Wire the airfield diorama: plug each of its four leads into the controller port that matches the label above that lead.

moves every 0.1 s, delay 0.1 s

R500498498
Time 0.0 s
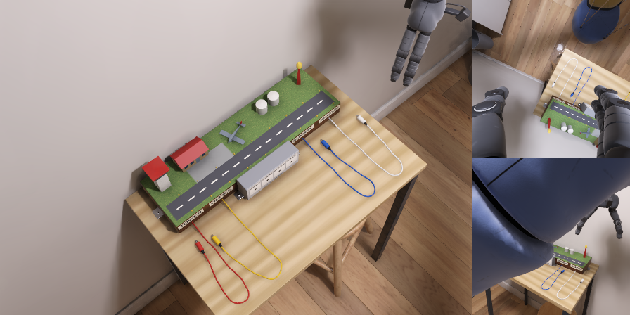C561 R588759465500600499451500413152t500408677i515590678m485590678e693648443

B501502504
B505507515
R499499498 B509515529
B513522542
B517528554
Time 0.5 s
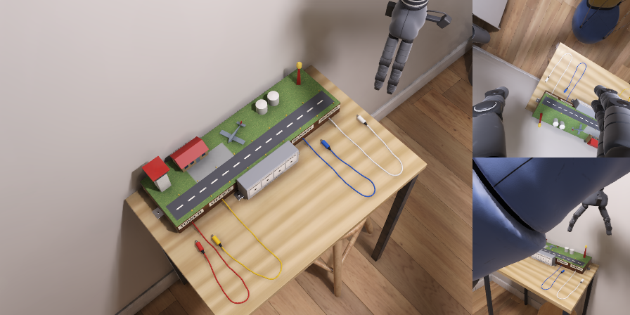C561 R567759456500600499458499409152t500408677i515590678m485590678e673648442

B520533564
B521536571
B522538574
B522538574
B522536571
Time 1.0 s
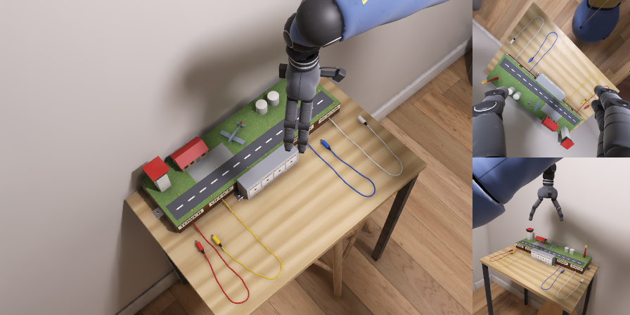C561 R506759415501600500483500401152t500408677i515590678m485590678e613648429

B520533565
B517528555
B513522543
B509515529
B505507514
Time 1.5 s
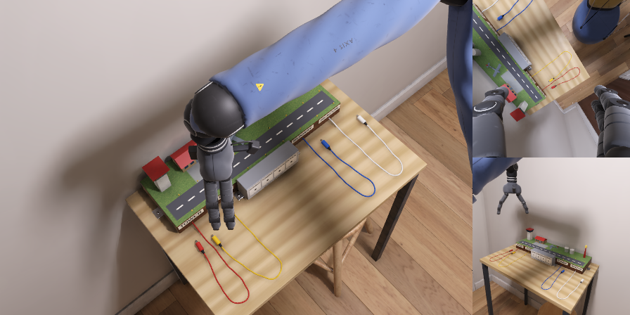C561 R470758377501600500501500400152t500408677i515590678m485590678e573648411

hold
hold
hold
hold
hold
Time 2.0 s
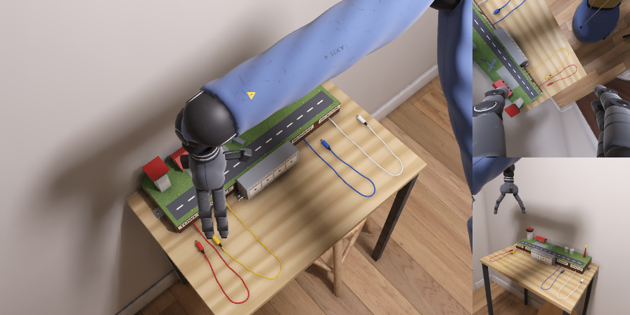C561 R469759376501600500502500400152t500408677i515590678m485590678e571648410

hold
hold
hold
hold
hold
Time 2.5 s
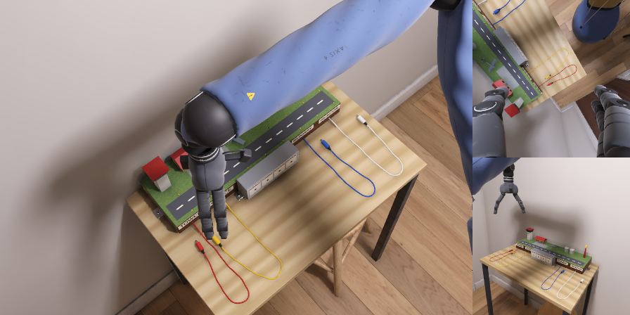C561 R469759377501600500502500400152t500408677i515590678m485590678e571648411

hold
hold
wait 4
R507507502500503500500t500502500i500498500m500498500
R514517506500507500500t500511500i500489500m500489500e509506507
R522527512500512500500t500512500i500488500m500488500e515507509
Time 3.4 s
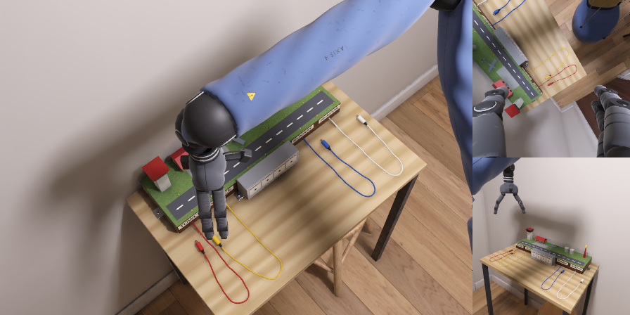C561 R470761377501600499499500400152t500410677i515589678m485589678e573649412

R527532515501514500500t500511499i500489499m500489499e518518518
R529536516500515501500t500508499i500490499m500490499e520531526
R530538516500516501500t500506500i500489500m500489500
R530539516500516500500t500506500i500488500m500488500
R530538516501516500500t500506500i500488500m500488500
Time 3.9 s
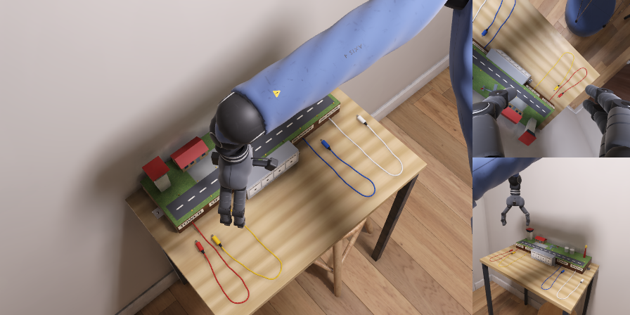C561 R484780387500600499472499404122t500426677i515570678m485570678e584663424

R530538516501516500500t500507500i500488500m500488500
R530538515501516500500t500508500i500488500m500488500e520523513
R530538516501516499500t500508500i500495500m500495500e518508505
R530537516501516499500t500509500i500495500m500495500e520511507
R530537517500516500500t500509500i500496500m500496500e522519509
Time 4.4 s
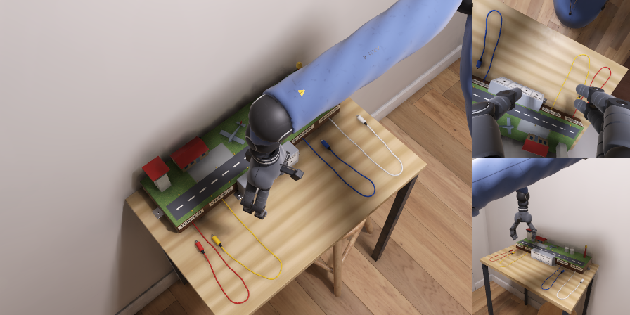C561 R499802396501600500445500417095t500437677i515555678m485555678e595675431

R529537517500516500500t500510500e521518509
R527533515501514500500t500501500i500497500m500497500e515511505
R523528512501512500500t500507500i500491500m500491500e511507503
R517520508501509500500t500501500i500499500m500499500e508505502
R512513505501506500500t500509500i500495500m500495500e506505502
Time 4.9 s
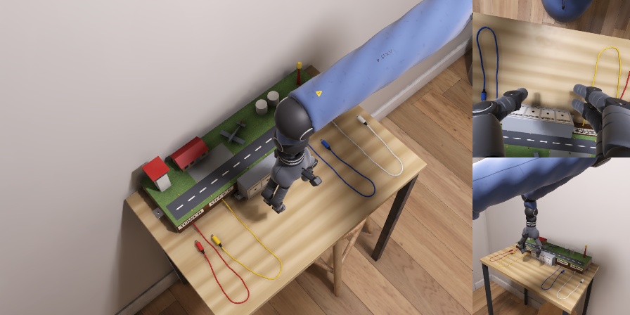C561 R513820405500600500425500434079t500446677i515547678m485547678e603680434

R507506502501503500500t500501500i500504500m500504500
R504502501
hold
hold
Rt500499500
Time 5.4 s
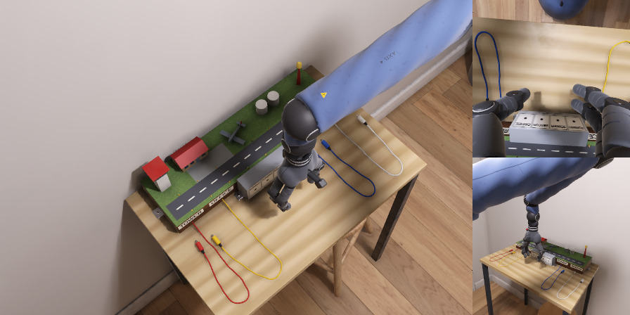C561 R515823406500600500422501437079t500448677i515550678m485550678e604681434

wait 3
R500498498
R500497497
hold
hold
R501498499
hold
R503499502500501500500t500506497i500494497m500494497
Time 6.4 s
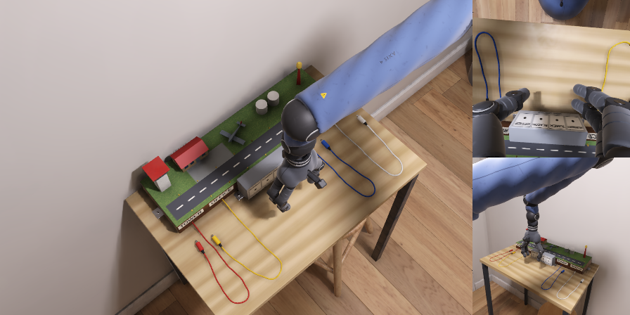C561 R515822406500600500422501437079t500448677i515550678m485550678e604680434

R509501511t500511490i500488488m500488488
R516503521t500512486i500488486m500488486
R523505532500501501500t500512485i500488486m500488486
R528506540t500509490i500489492m500489492
R531508543500501500500t500506495i500489496m500489496
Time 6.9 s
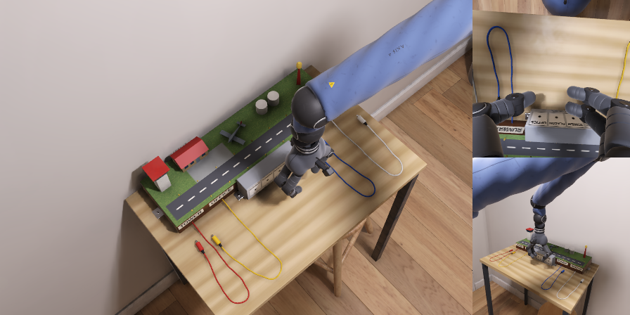C561 R523825420500600500421500438045t500465660i515532661m485532661e612674431

R531509543500501500500t500503499i500491499m500491499
R530511543t500502500
R529513540501501500500t500505501i500496500m500496500
R525517534501502500500t500506501
R521518527t500503499i500499499m500499499
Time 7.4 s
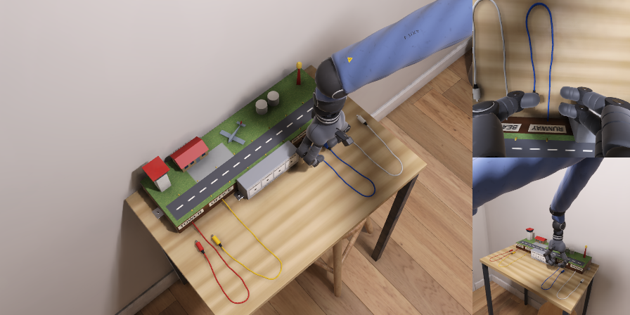C561 R537833442500600499420500440028t500472659i515523660m485523660e618672429

R514516518t500500499
R508511510t500500499i500499499m500499499
R504506503t500503499i500497499m500497499
R502501500t500501501i500500501m500500501
R501499499t500502500i500500501m500500501
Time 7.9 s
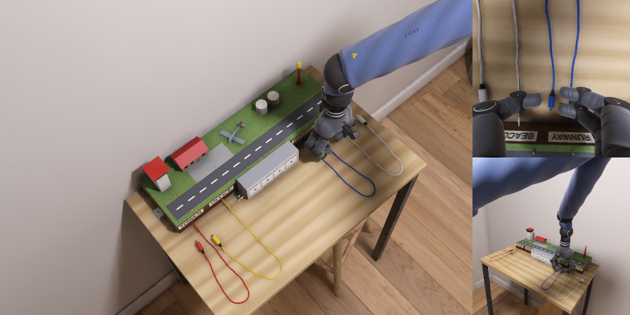C561 R541839448500600500420500440024t500474658i515521659m485521659e618674430

Rt500501501i500501501m500501501
Rt500502500i500501500m500501500
hold
R501499499500501501500t500505500i500495500m500495500
R500501499t500505500i500495500m500495500
R499503500500502500500
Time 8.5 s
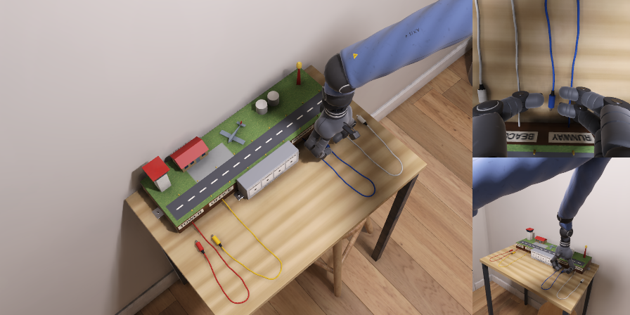C561 R541839448499600500419499441018t500479658i515519660m485519660e618674430

R499504500500502500500t500501499i500499499m500499499
R499504500500502500500t500499500i500499500m500499500
R500504499t500500499i500499500m500499500
R501504499t500503499i500497499m500497499
R501504499t500500501i500500501m500500501
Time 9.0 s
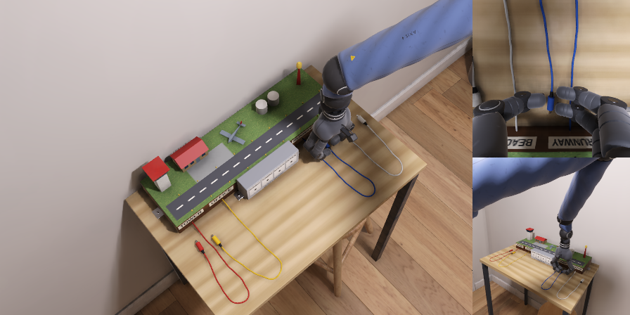C561 R540843448500600500418499443014t500481658i515517660m485517660e617677432

R501504499t500501501i500501500m500501500
R501504499i500501501m500501501
R501504499
R501504499
R501498499
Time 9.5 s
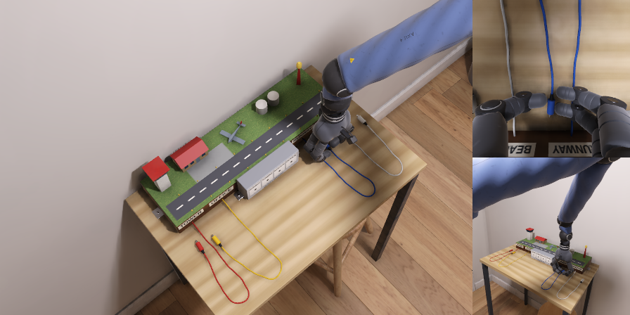C561 R540845448500600500418499443013t500482658i515517660m485517660e616678433

R500498499
hold
hold
hold
hold
R500496499t500505500i500495500m500495500
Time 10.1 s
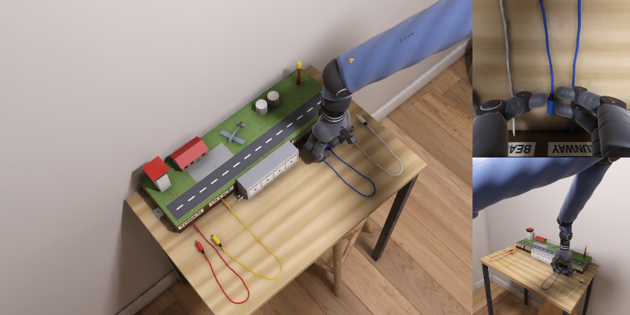C561 R540845448500600500418499443013t500482658i515517660m485517660e616678432

R500494499
Rt500505500i500495500m500495500
R501497499t500504500i500495500m500495500
Rt500499500i500495500m500500499
Ri500494499m500500499
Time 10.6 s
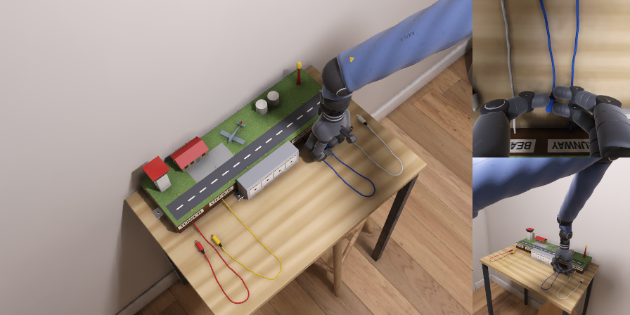C561 R540843448500600500418500443004t500485660i515511661m485513661e616678432

Ri500494499
Rt500503498i500498498m500498499
Rt500508495i500495496m500494497
Rt500513493i500492494m500490495
Rt500514492i500490494m500488494
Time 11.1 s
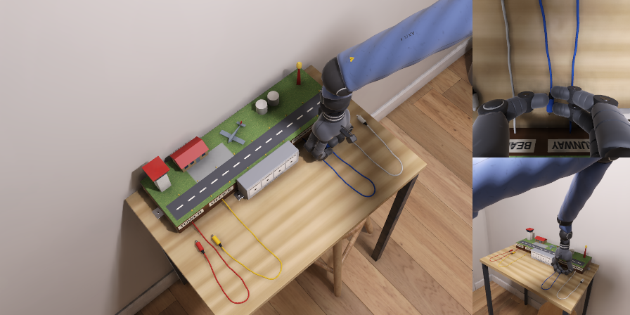C561 R540843448500600500418500443003t500485659i515508660m485513660e616678432

hold
hold
R502498500
Ri500489494
hold
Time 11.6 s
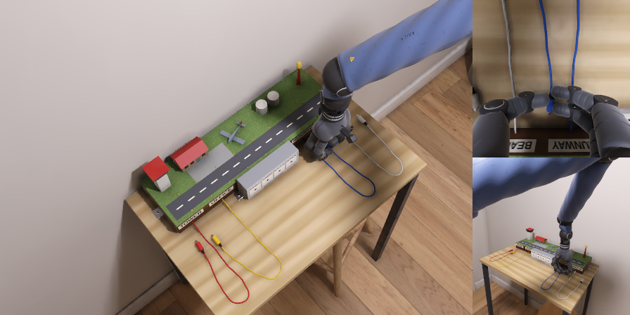C561 R540843448500600500418499443003t500485659i515508661m485513660e616677432

hold
R501493496
R500486492
R494480485501499500500
R487479478
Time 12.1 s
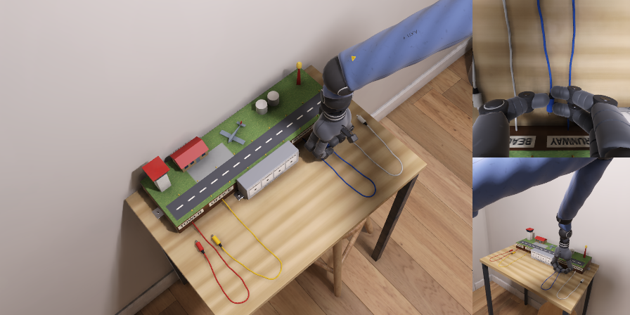C561 R539839445500600500418500443002t500485659i515508661m485513660e618675431

R476485471501499500500
R466493466500499501500
R461499464500498501500
R460499463
R461499463501499500500
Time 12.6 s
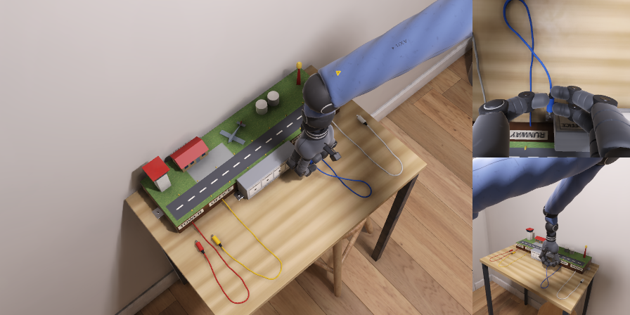C561 R522835428499600501419500441002t500485659i515508661m485513660e611682435

R461499463501498500500
R461499463
R461499464500498501500
R465500468
R469500474501499500500
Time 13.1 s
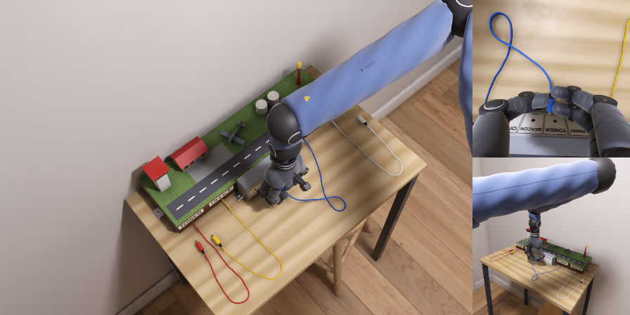C561 R503835409498600502421500438002t500485659i515508661m485513660e597706442

R476500484e480554508
R483502492e485538504
R490501497e492519502
R496500499e495506500
R499498500
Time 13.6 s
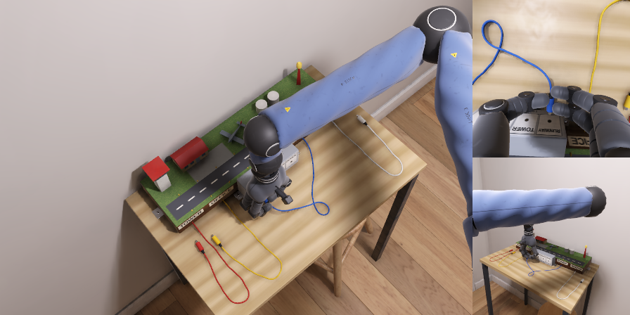C561 R494836405498600503422500438002t500485659i515508661m485513660e591723444

hold
hold
R500499499
R499499500e500496500
R498498502500499500500e497493499
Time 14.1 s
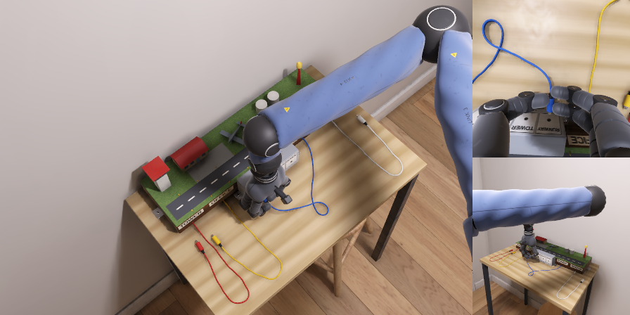C561 R494837405498600503422500438002t500485659i515508661m485513660e590722444

R498498503499499500500e496490498
R498498503e496489498
R498498503e496489498
R497498503e495489498
R497498503e496488498
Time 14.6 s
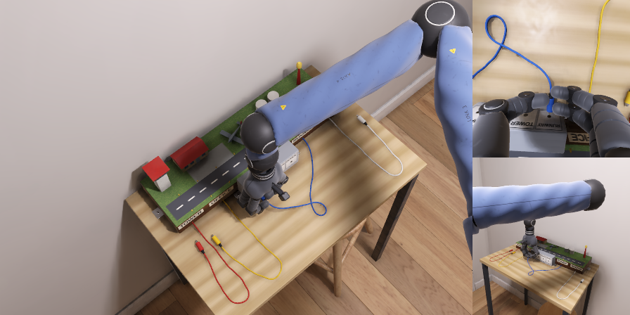C561 R492837407498600502422500437002t500485659i515508661m485513660e588716443

R497498502e496488498
R498498503t500515491i500489493m500488494e494488497
R497498504e494487497
R496498504e494488497
R496498505e494488497
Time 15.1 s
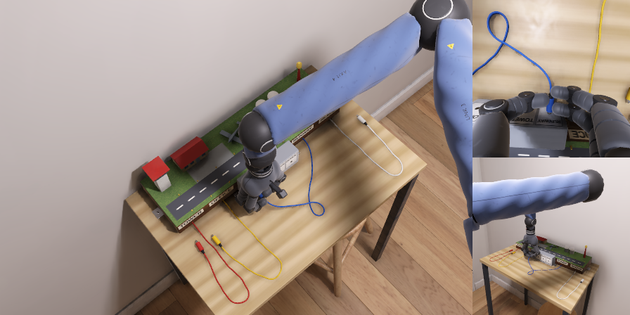C561 R491837408499600502422500437002t500485659i515508661m485512660e586708442

R495498506e496493498
R495497506
R495498505
R494498507
R501498499
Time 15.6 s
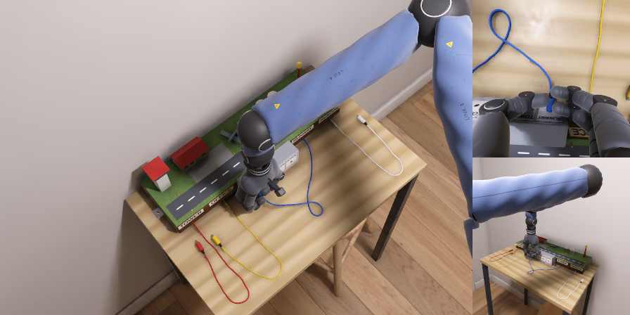C561 R491837409499600501422500437002t500486659i515508661m485512661e584706441

hold
hold
hold
hold
hold
R500498498
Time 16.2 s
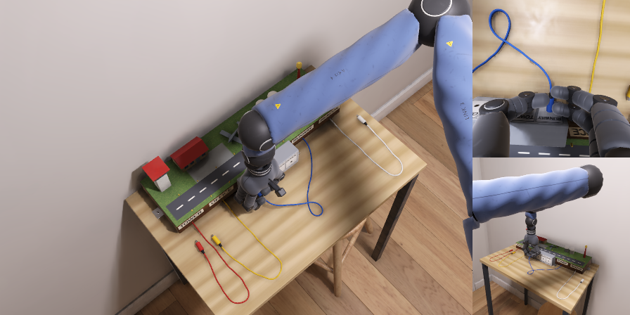C561 R491837409498600502422500437002t500486659i515508661m485512661e585706441

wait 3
Rt500509493i500495495m500493495
Rt500498499i500506498m500503498
Rt500491499i500513499m500510499
Rt500490500i500514500m500511500
Rt500491500
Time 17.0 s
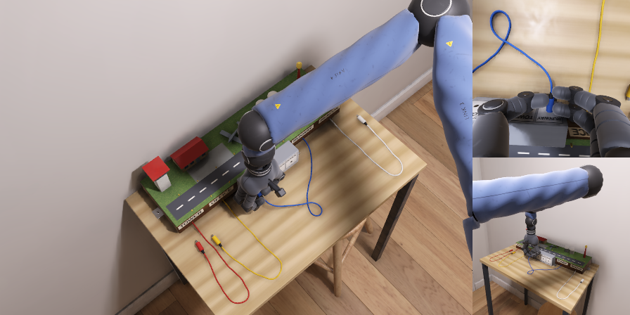C561 R490837409498600502422500437013t500481658i515515659m485517659e585706441

R501498499t500497500m500503501
hold
R501497498
R502489493
R502482488
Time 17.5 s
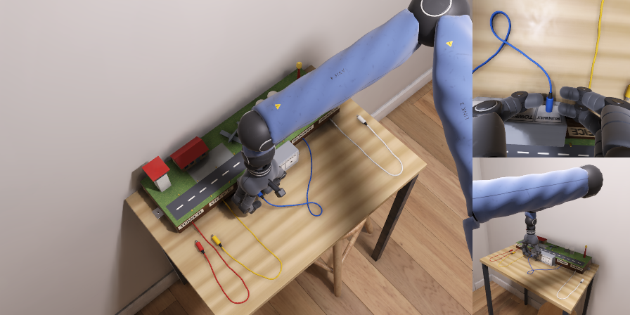C561 R491835408498600502422500437025t500476659i515523660m485522660e585705441

R496484484e495504500
R490490482e484500498
R486494482499500499500e473482492
R482494481e464465485
R479496478e460461481
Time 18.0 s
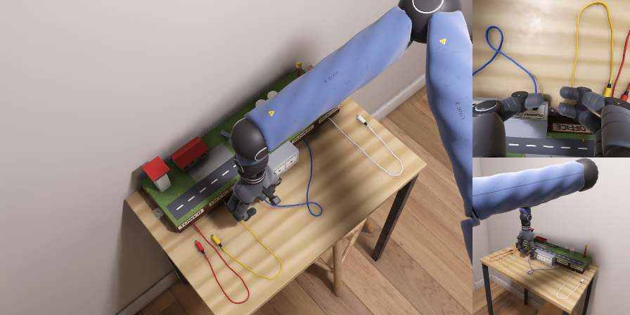C561 R485830399499600502422501437024t500476659i515523660m485522660e575695437

R477497477e458464478
R475499477499499500500e460476481
R471501474e459488483
R468504471e457495483
R470510470498500500500e457499483
